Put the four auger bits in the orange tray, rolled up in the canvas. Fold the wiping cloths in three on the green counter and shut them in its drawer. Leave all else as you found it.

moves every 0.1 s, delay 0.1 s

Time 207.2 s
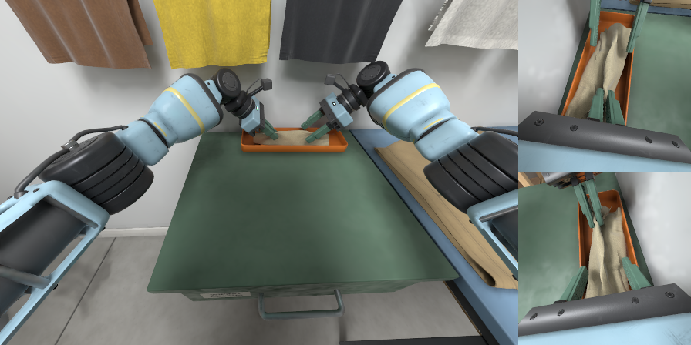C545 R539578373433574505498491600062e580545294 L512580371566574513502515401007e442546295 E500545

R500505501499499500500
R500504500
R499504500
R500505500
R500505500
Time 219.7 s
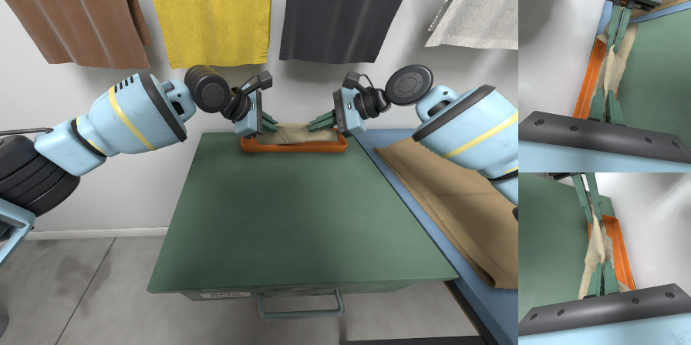C545 R537566359433564538498448585003e613554277 L509565356566563541502552415007e411545291 E500545

R493499475497499500500e510497492 L492499475497501500500e482497494
R492499476494500500500 L492500476494501500500e484496494
R491500476492500500500 L490501476492500500500
R489502475491500500500 L488503476491500500500
R488502475491499500500 L487503475490500500500
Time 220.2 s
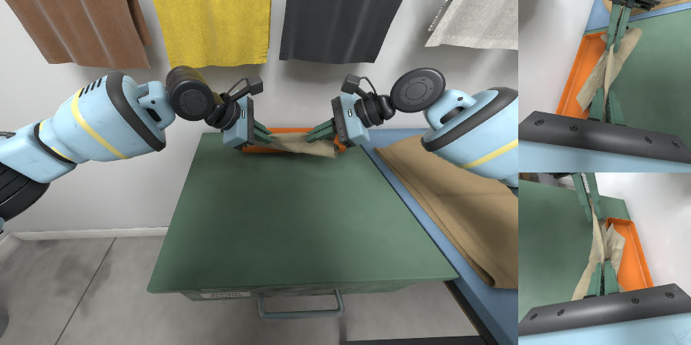C545 R532566345433567530498458591003e616553275 L504566343566567534503543410007e402544287 E500545

R487502475491499499500 L486503475490500500500
R486503476491500499500 L486504476490501500500
R487504477490500500500 L487505477490501500500
R489504479490500500500 L488505479491500500500
R491505482491499500500 L490505483491500500500e491499495
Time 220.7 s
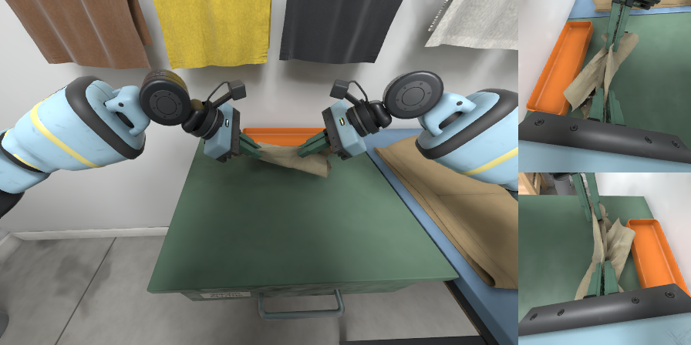C545 R525568334433572519498473596003e616553275 L498568331566571522502528404007e396545284 E500545

R493505486491499499500e497497503 L493505486490500500500
R496506489491500499500 L495506489491500500500
R497506491492500500500 L497507491492501499500
R498509492492500500500 L497510492492501500500
R498509494492500500500 L498511494492500500500
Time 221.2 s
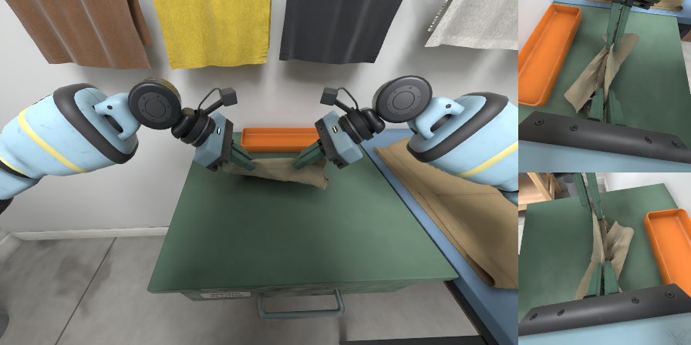C545 R522572327433574506498490599003e614554277 L494572324567574509502510401007e392547282 E500545

R498511495492500500500 L499512496492500500500
R499511497493500500500 L499512497493500500500
R500507499495500500500 L499507498496500500500
L500502499
hold
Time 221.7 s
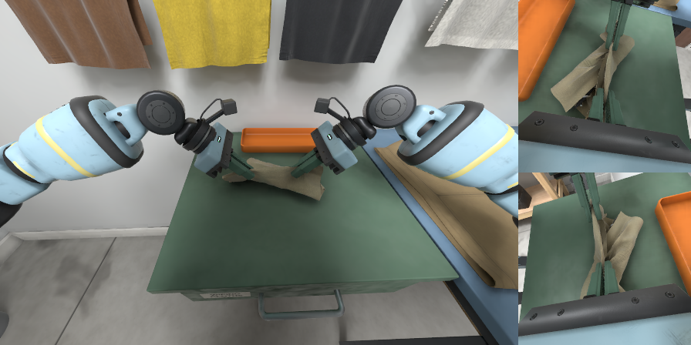C545 R522577326433575498498501600003e612556277 L494576323567574502502501400007e393550282 E500545

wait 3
R500500499 L500501500
R500502500 L500502500
R500504500 L500504500
R500504500 L500505501
R500504500 L499505500499500500500
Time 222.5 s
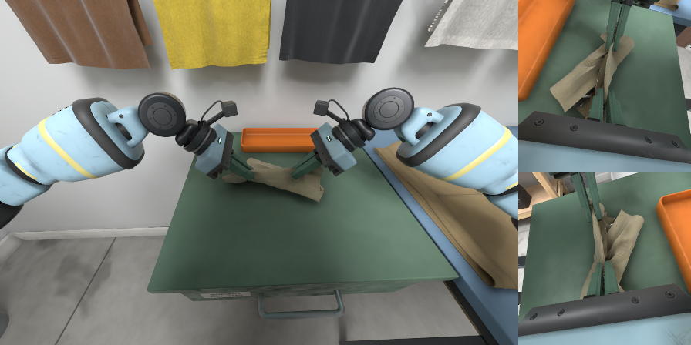C545 R521578325433575498498500600003e613556277 L494578323567574502502501400007e393550282 E500545

R500503500 L499504500
R500504500 L500504500
R500504499 L500504500
R500504499501500501500 L500504500
R500504500 L500504500
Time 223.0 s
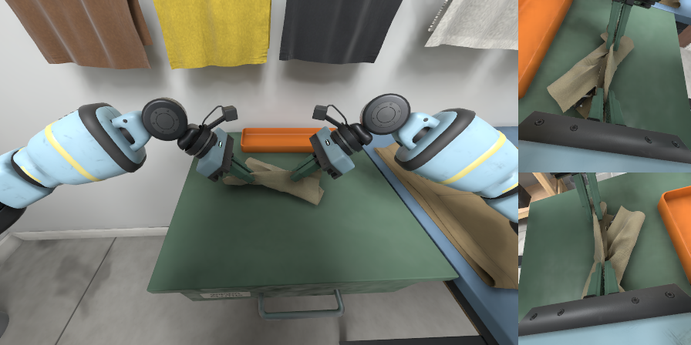C545 R521580325433574498498500600003e613557277 L494580323567574501502500400007e393552282 E500545

R500503500500500500500 L500503500
hold
hold
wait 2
R500501500500500500510
R500501500500500500517
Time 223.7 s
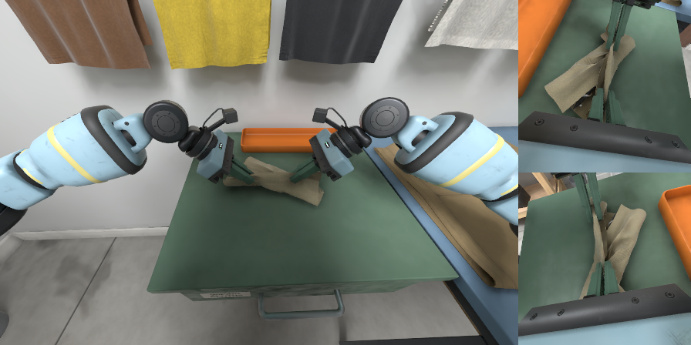C545 R521581325433574499498500600005e613558277 L494581323567574501502500400007e393552282 E500545

R500501500
R500501500500500500511
hold
R499501500
hold
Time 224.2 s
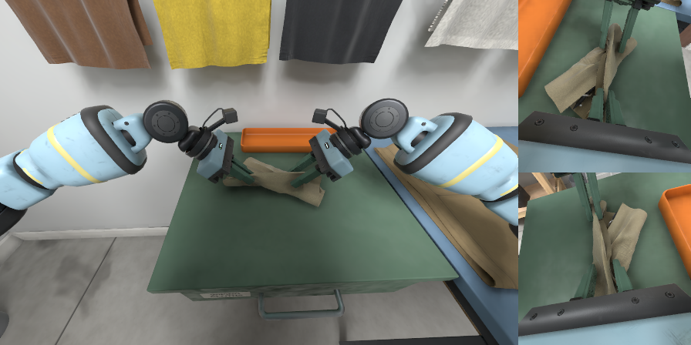C545 R521582325433574499498499600030e613558277 L494581323567574501502500400007e393552282 E500545

R500501500499500500500
hold
hold
R503492500501500496500
R507485500501500492500
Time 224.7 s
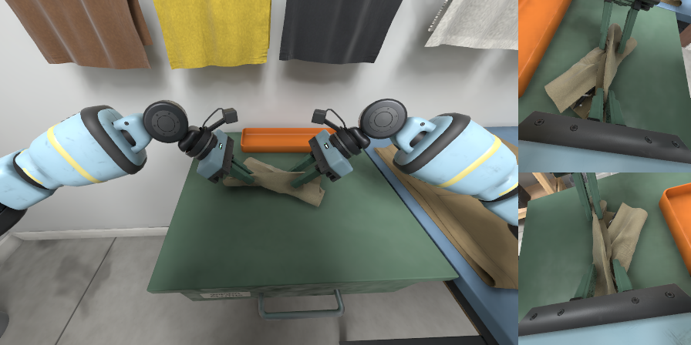C545 R522581325435576499498500600030e613557277 L494581323567574501502500400007e393552282 E500545

R508482500501500490500 L500500500
R508485500500500490500 L500500500500500501500
R507487501500500490500 L500498499500500505500
R508488501500500490500e495481506 L501495497500500508500
R508490500501500489500 L501493495500500509500
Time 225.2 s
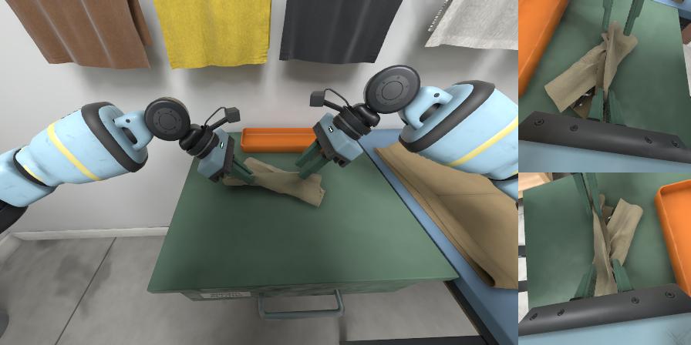C545 R526573326449586499498500600030e610548280 L494580323562578501502500400007e395549283 E500545

R508491498501500487503 L500493492500500509500
R508492497500500486500 L500493491500500509500e507481505
R508493496500500485500 L500494491500500510500
R508494496501500485500 L500497489501500511500
R508494495501500486500 L500499488502500512500
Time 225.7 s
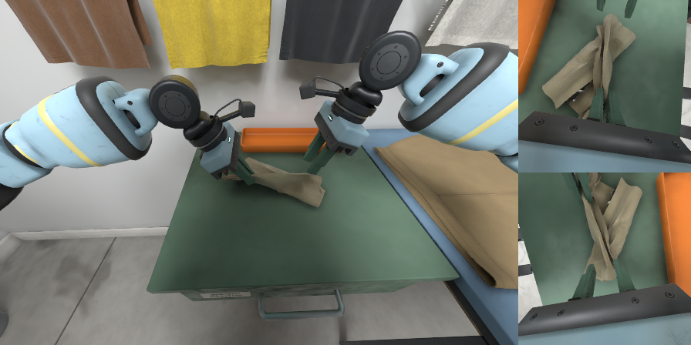C545 R530568324473596500498500600033e605538284 L494576318547588502502501400007e399540286 E500545

R508495493500500486500 L500500487502499513500
R509496492500500486503 L500500485502499513500
R509497492501500486500e492486503 L500500484503500513500
R508498492501500487500e494482501 L500499484503500513500
R505499495500500492500e496485500 L500500484502499513500
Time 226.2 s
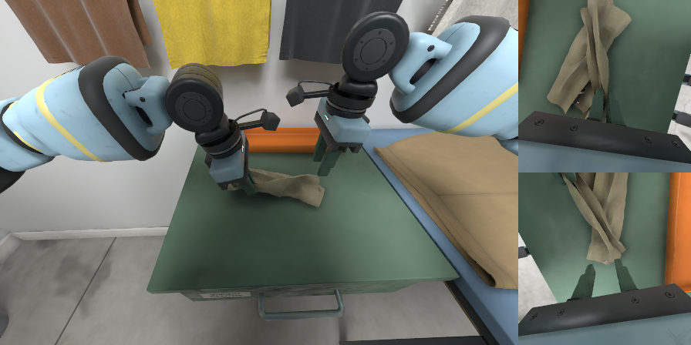C545 R535566320497600501498499600036e601531286 L494576310525597507502506400007e406532289 E500545

R502500498500500497500e498493500 L500500484502499513500
R500500500e500500500 L501501486503500510500
L500501487503500506500
L499503488502499505500
L500504488502499505500
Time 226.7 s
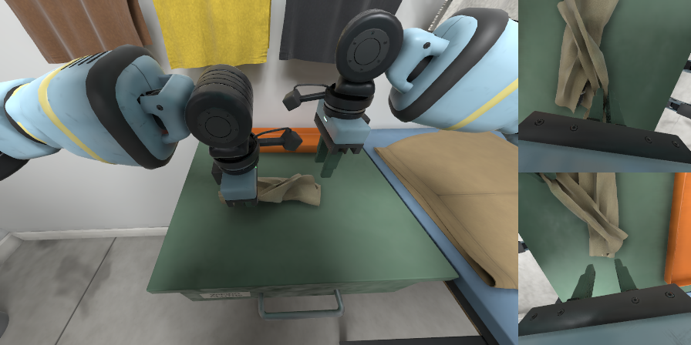C545 R535566320500600501498499600036e601529286 L494577303510599511502511401007e412527290 E500545

L501504488503500505500
L500505488503500504500
L500506488502499504500
L500506490502499504500
L500503494502500503500
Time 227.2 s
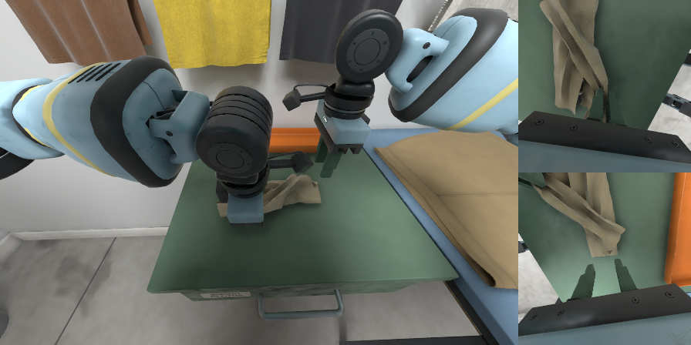C545 R535566320500600500498500600036e600529286 L495580297501599517502517401007e417525291 E500545

hold
hold
hold
hold
R494503502500493500500
R488506504500485500503
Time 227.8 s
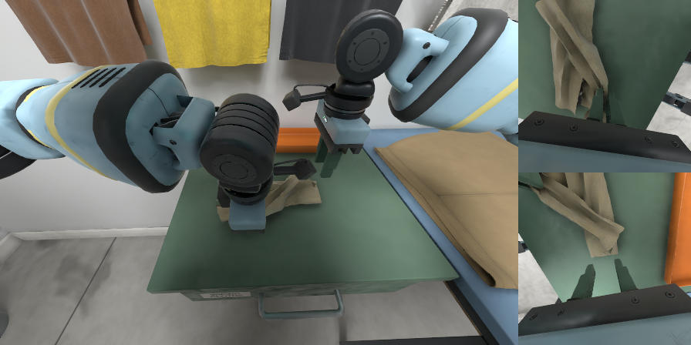C545 R535566320500600501498500600036e600529286 L494580296499598518502518402007e418524291 E500545

R486507506499482500500
R488507506499482500504
R489508505500482500500
R490509504500483500500
R490509504500483500500
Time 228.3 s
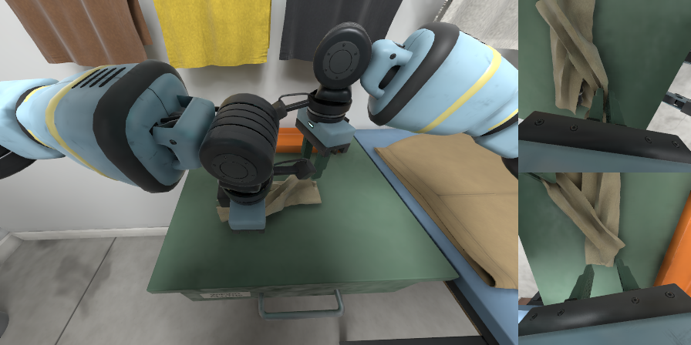C545 R528570322500600500464500593041e594532289 L494580296499598518502518402007e418524291 E500545

R491509504500482500503
R493509504500482500500
R494509503500483500500e495501502
R495510503500486500500
R495510502500490501500
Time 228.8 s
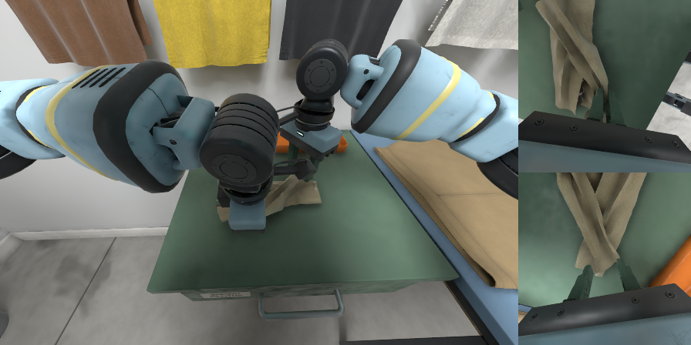C545 R525575324501600499439501579044e590534291 L494580296499598518502518402007e418524291 E500545

R496512502500492501500
R497511502500493500500
R499507501
R500502500500498500500
R500500500
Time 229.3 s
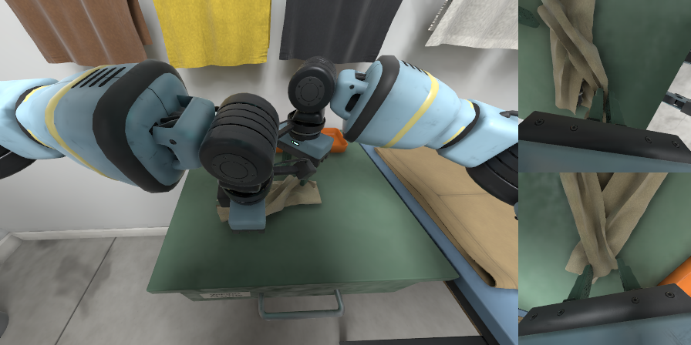C545 R523580325500600499428501569044e589537291 L495580296500598518502518402007e418524291 E500545

hold
hold
R500501500
R500503500501501500500
R500504501
R500504501
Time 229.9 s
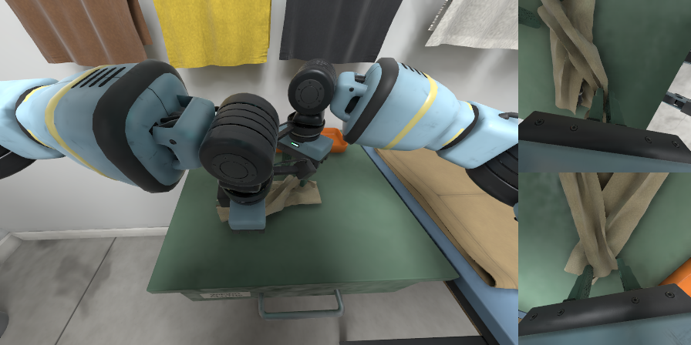C545 R523581325500600500428500569044e589537291 L494580296500598518502518402007e418524291 E500545

R500503500
R500503500
R500504500
R500504500
R500504500
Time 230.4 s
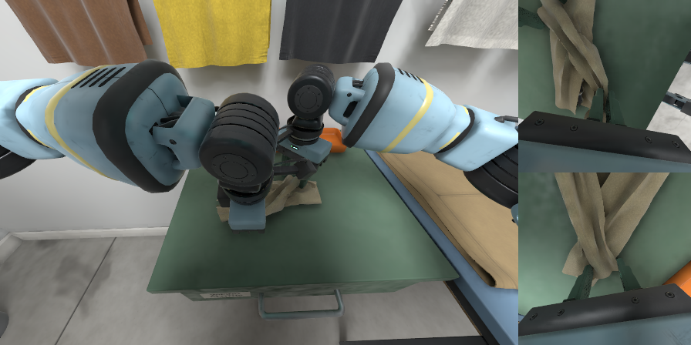C545 R523583326500600500428500569044e589539291 L494580296500598518502518402007e418524291 E500545

R500503500
R500500500
hold
R500498500
hold
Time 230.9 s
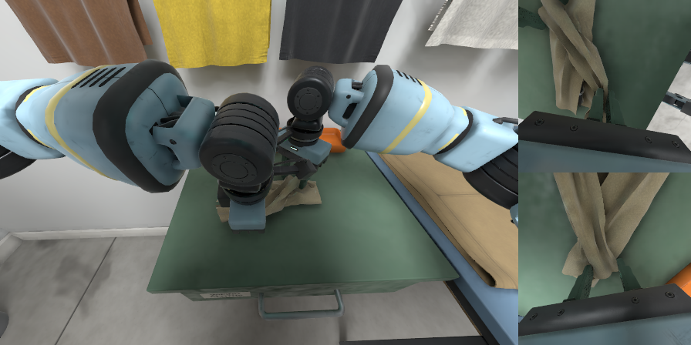C545 R523583326500600500428500569044e589539291 L494580296500598518502518402007e418524291 E500545

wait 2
R500500500500500500492
R500499500500500500484
hold
R500499500500500501490
hold
R500500500500500500490
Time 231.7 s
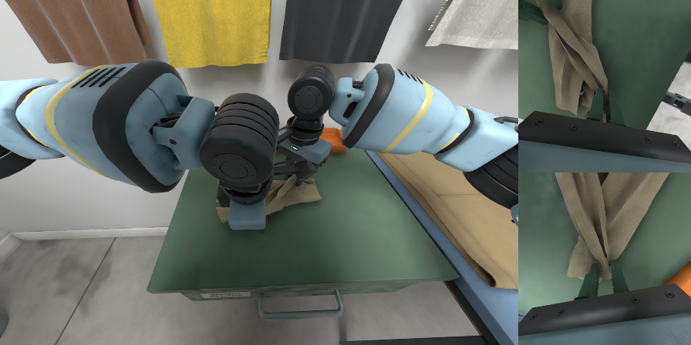C545 R523583326500600500428500569020e590539291 L494580296500598518502518402007e418524291 E500545

R500500499500500500490
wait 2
R500500500
hold
R500500500500500500503
R500500500500500500495
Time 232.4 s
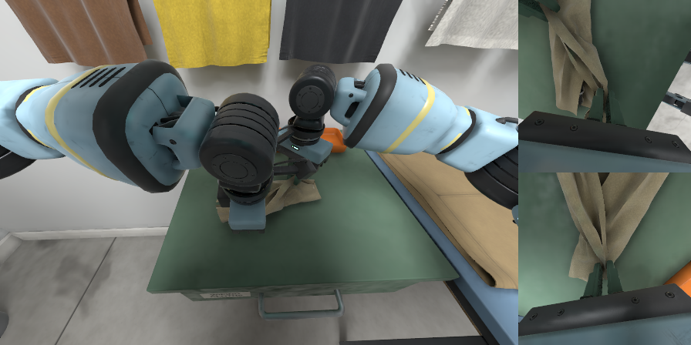C545 R523583326499600500428499569010e590539291 L494580296500598518502518402007e418524291 E500545

R500500500500500500495
hold
hold
hold
hold
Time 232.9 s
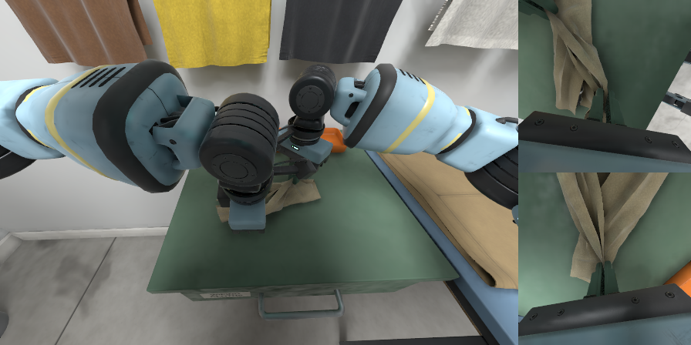C545 R523583326499600500428499569003e590539291 L494580296500598518502518402007e418524291 E500545

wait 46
R501494499500502500500 L500499500
R502488498500504499500 L500498500
R503485497500505499500
R503487496500505500500 L500498500
R504489495500505500500 L500498500
R504491494500506500500
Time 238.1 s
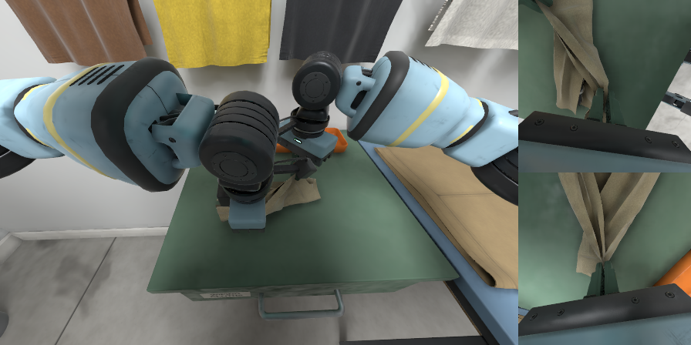C545 R524578324500600500433500574003e591536291 L495579296500598518502518402007e418524291 E500545

R505492492501509500500 L500499499
R506493489502511500500
R507493485503513500500
R507494481503513501500
R508494479503514501500
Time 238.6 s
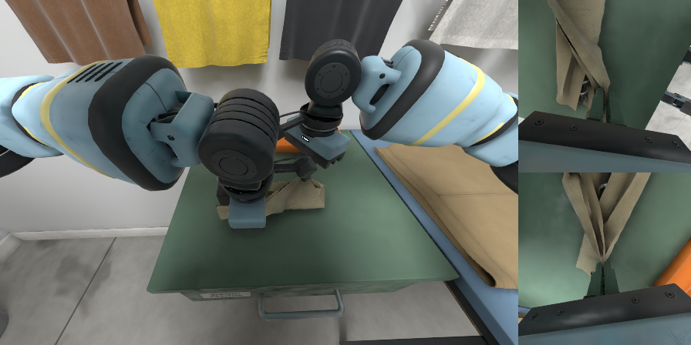C545 R527573318500600504449497586003e597534288 L495579296500598517502517402007e418524291 E500545

R508495478503514501500e515493492
R507497479503513500500 L500499500
R506498480503513500500
R505500481504511501500 L500500499501499500500
R504503482505509502500
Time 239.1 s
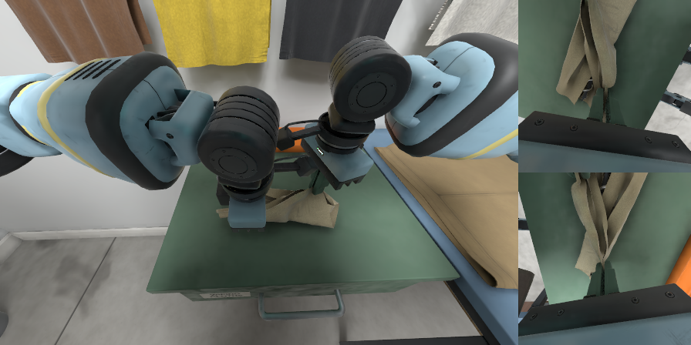C545 R531571307500600510472491595003e603532284 L495578296500598518502518402007e418524291 E500545

R504506482505509502500 L500501499501500500500
R504508482505509502500 L500502499502500500500
R503510482505508502500 L499502499502500500500
R503511484506508502500 L499502499502500500500
R502511486506509502500 L499503499
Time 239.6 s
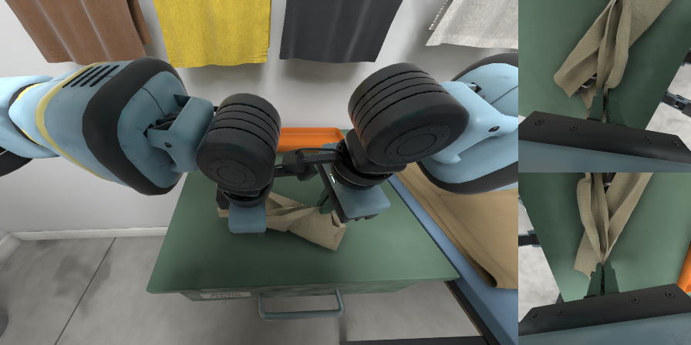C545 R532575298499598519486481597003e607533282 L494579295499598520502520402007e418524291 E500545

R502510489505508501500 L500504498501500500500
R502509491502505501500 L500504498502500500500
R502508492 L499504499
R501508493500500500500 L499505499502500500500
R501508494 L499505498
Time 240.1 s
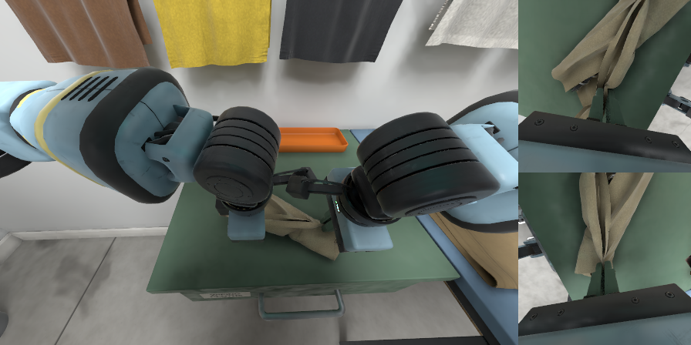C545 R533580292499597526498474597003e609535281 L494581295500597523502523403007e418524291 E500545

R501508496 L499505498502500500500
R501507497 L500504498
L500503499
hold
hold
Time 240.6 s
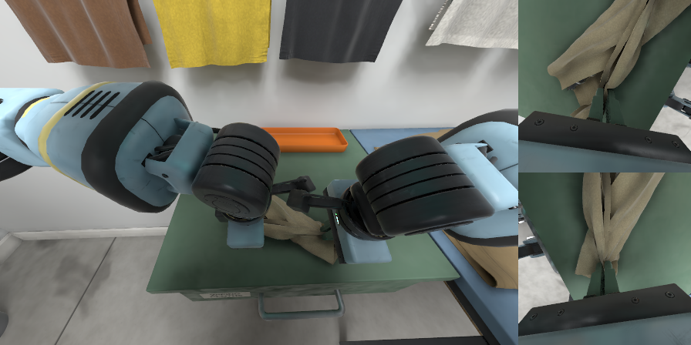C545 R534583290499597526497474597003e609537281 L494583294500597526502526403007e418525291 E500545

hold
R500501500
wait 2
R500496504497500500500 L500496501498500500500
R500493508495500500500 L501492502496500500500
R499493510494500500500e499494500 L501490503495500500500
R499494511494500500500 L501492504494501500500
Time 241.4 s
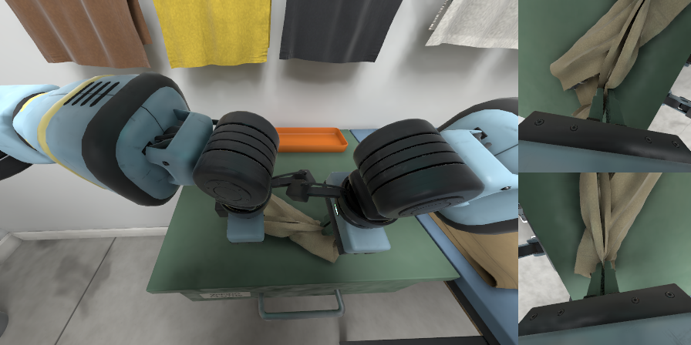C545 R533581293499598520497480598003e609536281 L494581295500598521502521402007e418525291 E500545

R499496513495501500500 L501493505495500500500
R498499515496501499500 L501495505496500500500
R498500518496500499500 L501495506496500500500
R497501520496500500500 L500495508496500500500
R496501521497500500500 L500496509496500500500
